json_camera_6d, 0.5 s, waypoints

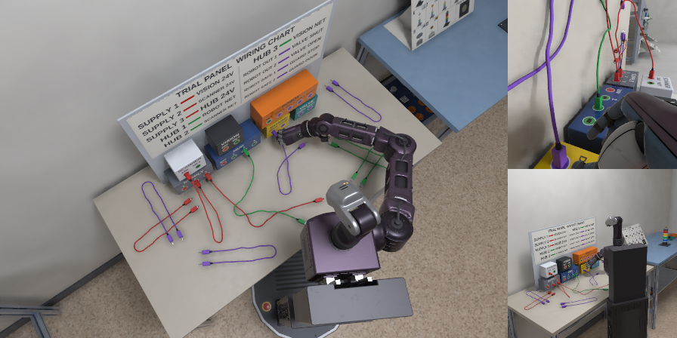R 111 -135 1396, -45 -26 85, -74 65 -19, 17, tips 13 19 104, 13 60 105, 5 37 62, -8 33 55, -18 33 50. Base. Camera 1322, -1 -38 -92
{"arm": {"position": [0.111, -0.135, 1.396], "rotation": [0.503, 0.713, 0.489, -0.736, 0.650, -0.190], "gripper": 0.017, "thumb": [0.013, 0.019, 0.104], "index": [0.013, 0.060, 0.105], "middle": [0.005, 0.037, 0.062], "ring": [-0.008, 0.033, 0.055], "little": [-0.018, 0.033, 0.050]}, "base": [0.000, 0.000, 0.000]}

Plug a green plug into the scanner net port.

{"arm": {"position": [0.111, -0.133, 1.394], "rotation": [0.503, 0.711, 0.491, -0.736, 0.651, -0.188], "gripper": 0.017, "thumb": [0.012, 0.019, 0.104], "index": [0.013, 0.060, 0.105], "middle": [0.005, 0.037, 0.063], "ring": [-0.008, 0.034, 0.055], "little": [-0.017, 0.033, 0.049]}, "base": [-0.077, 0.024, -0.060]}
